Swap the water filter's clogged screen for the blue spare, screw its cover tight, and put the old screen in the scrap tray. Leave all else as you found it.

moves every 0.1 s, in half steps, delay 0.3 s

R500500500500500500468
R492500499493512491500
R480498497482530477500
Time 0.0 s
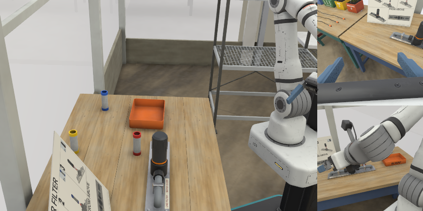C529 R617639498430548446441505581110e624582611

R469496493467550464500
R459498493459566457500
R453500492453576454500
R453500492449580455500
R452500494448582461500
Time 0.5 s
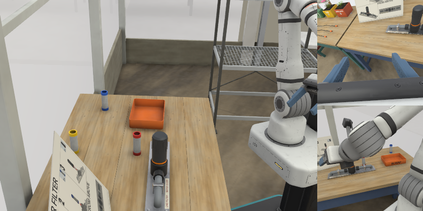C529 R611639497427555459473533591078e631580607

R450502494447584465500
R448504493446584469500
R448506495448586471500
R448508497447588475500
R448510495449588477500
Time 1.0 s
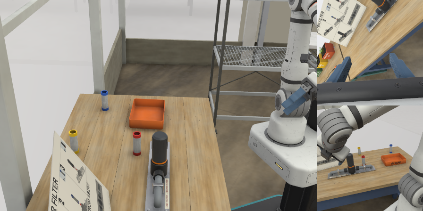C529 R598639495428568485550566555078e639576594

R446512497450588482500
R443512499452590484500
R441514500451592488500
R441516502453594490500
R440518504455594490500
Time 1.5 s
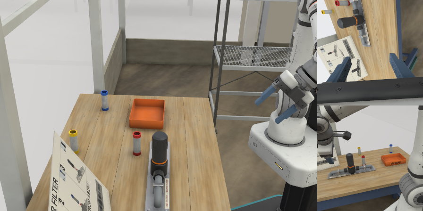C529 R584642495439579505575559470078e640575580

R439520504457594493500
R434522505458596495500
R434522507462598498500
R432524509464598498500
R431526513464598498500
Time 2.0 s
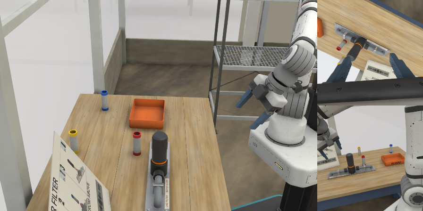C529 R568647495456588516521528406078e635575567

R428526516465598500500
R428528518469600501500
R427530522471600501500
R425532526472600499500
R424532530474600500500
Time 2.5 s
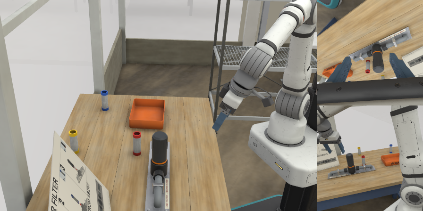C529 R550654499474595519438499422078e623578557

R422532531476602500500
R421534535478602500500
R422534542480602499500
R423534546482602497500
R423534548482600497500
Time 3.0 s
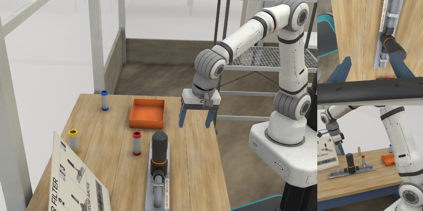C529 R530662507491599512401490503078e608582553

R434530544486584498500
R451522536490564498500
R472512522494538499500
R488504510496516499500
hold
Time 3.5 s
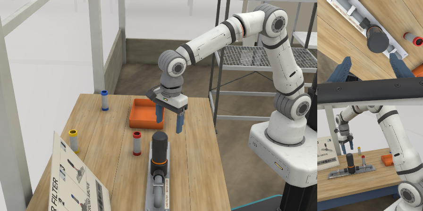C529 R512670518500600501433499574078e594588555

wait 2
R500500500
R496504497
R486516487
R477534480502498500488
R482562485
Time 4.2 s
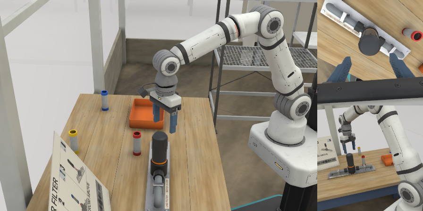C529 R510671519500600500438500579078e592589555

R493576495
R500568500
R502548500498500502460
R502524500500500502460
R500506502500500502460
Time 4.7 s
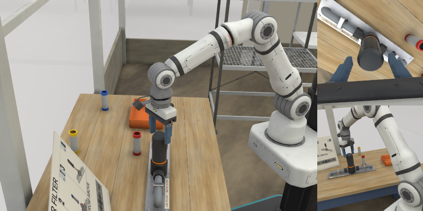C529 R507684516500600501437500578066e585594551

R502502498500500500460
R502502498500500500490
R502502498500500500490
R502502498500500500490
hold
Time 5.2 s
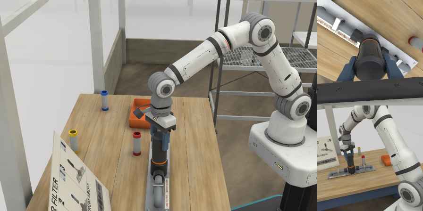C529 R507689516500600500438500578052e585594551

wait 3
R502502498500452500500
R502500498500402500500
R502500498500376498500
R502500498500372498500
R502500498500374498500
R502500498500374498500
R502500498500376498500
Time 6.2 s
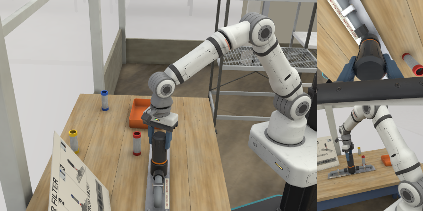C529 R507689516499600500403499524052e585594551

R502500498500376498500
R502500498500374498500
R502500498500374498500
R500500498500374498500
R500500498500376498500
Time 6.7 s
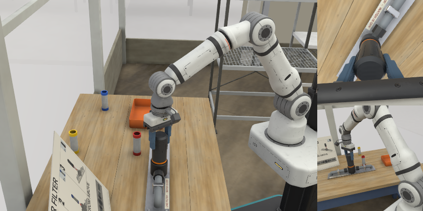C529 R507688516499600500436499423052e585594551

R500500498500376498500
R500500498500374498500
R500500498500374498500
R500500498502376498500
R500500498502376498500
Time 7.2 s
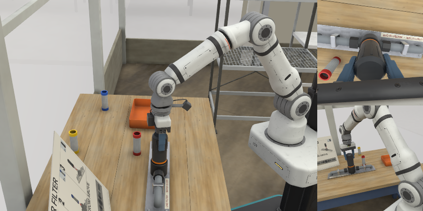C529 R507688516499600499540500408052e585594552

R500500498500374498500
R500500498500374500500
R502500498500374500500
R502500498500376498500
R502500498500376498500
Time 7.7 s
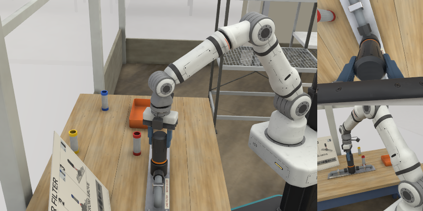C529 R507688517500600500600500496052e585594552

R502500498500374498500
R502498498500374498500
R502498498500374498500
R502496498500384498500
R502496498500424498500
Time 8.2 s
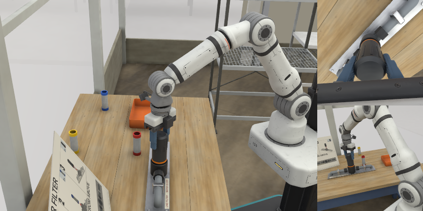C529 R507688517500600500548500588052e585594551

hold
hold
hold
R502498498500500498510
R502500498500508498509
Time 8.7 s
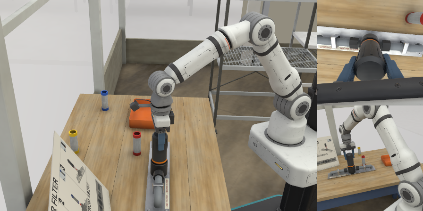C529 R507688516500600500484500599052e585594551

R502500498500548500500
R502500500500594500500
R502500500500618500500
R500500500500624500500
R500500500502624500500
R500498500502624500500
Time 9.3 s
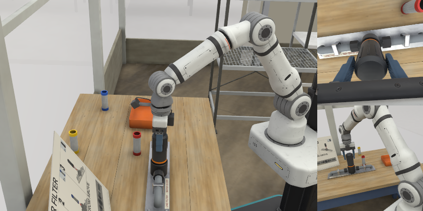C529 R507688516500600500527500596061e585594551

R500500500500624500500
R500500500500624500500
R500500502500624500500
R500498500500624500500
R500498500500624500500
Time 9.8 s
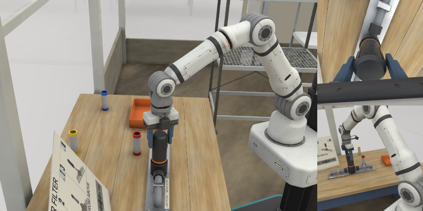C529 R507688516500600500598500518061e585594551

R500500500500624500500
R500500500500624500500
R502500500500624500500
R502498500502624500500
R500500500502624500500
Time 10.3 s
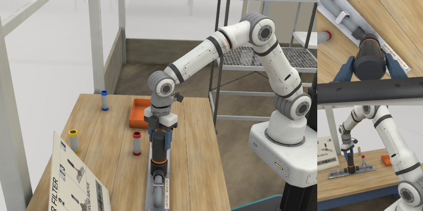C529 R507688516500600500560500420061e585594551

R500500500500624500500
R500500500500624502500
R500498500500624502500
R500500500500624500500
R500500500500624500500
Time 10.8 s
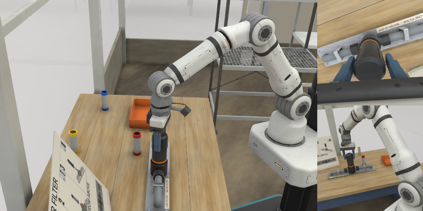C529 R507688516500600500455500411061e585594551

R500500500500624500500
R500498500500624500500
R500500500500624500500
R500500500502624500500
R502500500502616500460
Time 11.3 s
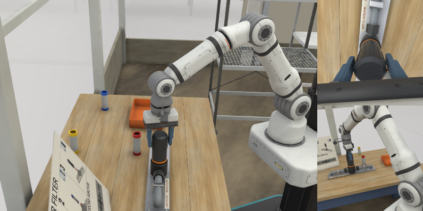C529 R507688516500600500400500501061e585594551

R500498500500574500460
R500498500500528502460
R500500500500504500460
R502500498500500500490
R502500498500500500490
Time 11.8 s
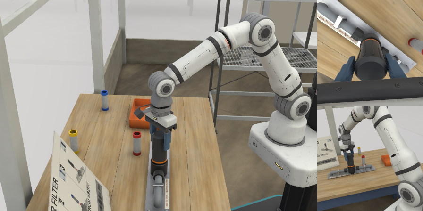C529 R507688516500600500438500578053e585594551

R502500498500492500490
R502500498500450500500
R502498498500404500500
R502498498500380500500
R502498498500374500500
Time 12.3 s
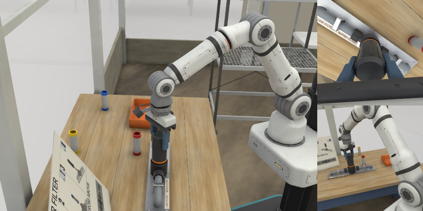C529 R507688516500600500434500575053e585594551

R502498498500374500500
R502498498500374498500
R502498498498374498500
R502498498498372498500
R502498498500372498500
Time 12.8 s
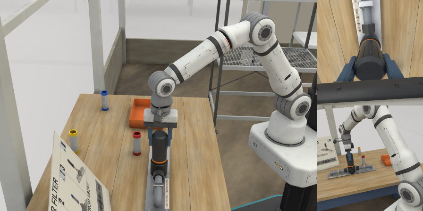C529 R507688516499600500402500480053e585594551

R500498498500374498500
R500498498500374498500
R500498498500374498500
R500498498500374498500
R500498498500374498500
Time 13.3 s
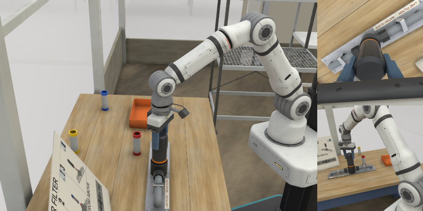C529 R507688516499600500475500403053e586593552

R500498498500374498500
R500498498500374498500
R500498498500374498500
R500498498502374498500
R502498498502374498500
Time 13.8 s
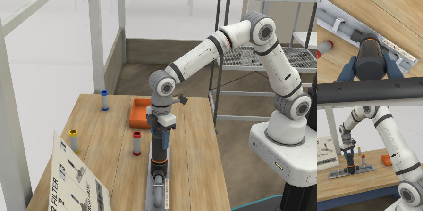C529 R507687517499600499576500434053e586593552

R502498498500374498500
R502498498500374498500
R502498498500374498500
R502498498500374498500
R502496498500374498500
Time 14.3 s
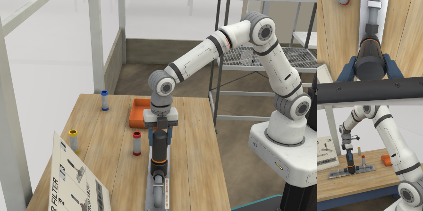C529 R507687517500600500592501538053e586593552

R502496498500374498500
R502494498500382498500
R502494498500422498500
hold
hold
